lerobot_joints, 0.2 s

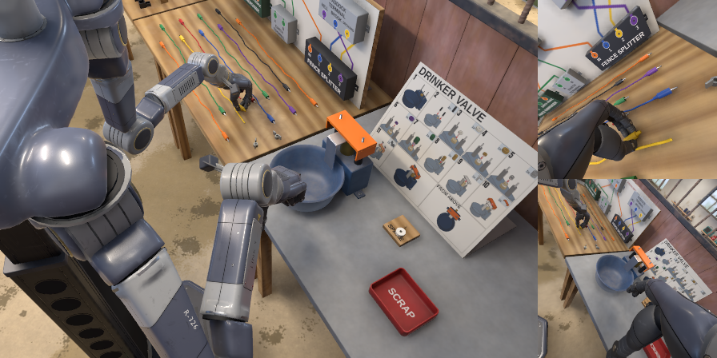R joints 56 53 -96 127 42 -73 23, 362 -62 233, 0 0 -100, 71 70 0, 96, tips 15 -12 123, 24 105 124, 6 106 125, -10 40 66, -22 39 60. L joints 82 10 -38 79 18 -52 -22, 392 503 16, -1 2 -100, -88 -47 0, 9, tips 15 -34 125, 24 -58 126, 6 -58 126, -10 -40 66, -21 -39 60. Torso joints 719. Base. Camera 225 -578 978, 15 61 -78, 97 -24 -1
{"right_j1.pos": 56.2, "right_j2.pos": 53.1, "right_j3.pos": -96.0, "right_j4.pos": 127.2, "right_j5.pos": 41.9, "right_j6.pos": -72.8, "right_j7.pos": 23.0, "right_grip.pos": 100, "right_thumb_x.pos": 15.1, "right_thumb_y.pos": -12.3, "right_thumb_z.pos": 123.0, "right_index_x.pos": 23.9, "right_index_y.pos": 105.4, "right_index_z.pos": 124.4, "right_middle_x.pos": 5.9, "right_middle_y.pos": 106.3, "right_middle_z.pos": 125.3, "right_ring_x.pos": -9.7, "right_ring_y.pos": 39.6, "right_ring_z.pos": 66.4, "right_little_x.pos": -21.6, "right_little_y.pos": 39.1, "right_little_z.pos": 60.0, "left_j1.pos": 82.4, "left_j2.pos": 10.1, "left_j3.pos": -38.1, "left_j4.pos": 78.8, "left_j5.pos": 18.2, "left_j6.pos": -51.6, "left_j7.pos": -22.2, "left_grip.pos": 10, "left_thumb_x.pos": 15.2, "left_thumb_y.pos": -33.6, "left_thumb_z.pos": 125.5, "left_index_x.pos": 24.0, "left_index_y.pos": -57.8, "left_index_z.pos": 126.4, "left_middle_x.pos": 6.2, "left_middle_y.pos": -58.2, "left_middle_z.pos": 125.8, "left_ring_x.pos": -9.9, "left_ring_y.pos": -40.5, "left_ring_z.pos": 66.1, "left_little_x.pos": -21.4, "left_little_y.pos": -39.4, "left_little_z.pos": 59.7, "t1.pos": 718.8, "forward.pos": 0.0, "left.pos": 0.0, "turn_left.pos": 0.0}

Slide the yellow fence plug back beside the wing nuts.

{"right_j1.pos": 56.2, "right_j2.pos": 53.1, "right_j3.pos": -96.0, "right_j4.pos": 127.2, "right_j5.pos": 41.9, "right_j6.pos": -72.8, "right_j7.pos": 23.0, "right_grip.pos": 100, "right_thumb_x.pos": 14.9, "right_thumb_y.pos": -12.0, "right_thumb_z.pos": 123.1, "right_index_x.pos": 23.1, "right_index_y.pos": 105.6, "right_index_z.pos": 124.2, "right_middle_x.pos": 6.0, "right_middle_y.pos": 106.3, "right_middle_z.pos": 125.3, "right_ring_x.pos": -9.8, "right_ring_y.pos": 39.7, "right_ring_z.pos": 65.7, "right_little_x.pos": -21.0, "right_little_y.pos": 38.9, "right_little_z.pos": 60.1, "left_j1.pos": 82.4, "left_j2.pos": 10.0, "left_j3.pos": -38.1, "left_j4.pos": 78.6, "left_j5.pos": 18.2, "left_j6.pos": -51.4, "left_j7.pos": -22.3, "left_grip.pos": 0, "left_thumb_x.pos": 16.2, "left_thumb_y.pos": -48.6, "left_thumb_z.pos": 120.5, "left_index_x.pos": 23.0, "left_index_y.pos": -53.8, "left_index_z.pos": 123.4, "left_middle_x.pos": 6.2, "left_middle_y.pos": -52.2, "left_middle_z.pos": 122.9, "left_ring_x.pos": -9.9, "left_ring_y.pos": -40.5, "left_ring_z.pos": 63.1, "left_little_x.pos": -21.4, "left_little_y.pos": -39.4, "left_little_z.pos": 56.7, "t1.pos": 718.7, "forward.pos": 0.0, "left.pos": 0.0, "turn_left.pos": 0.0}
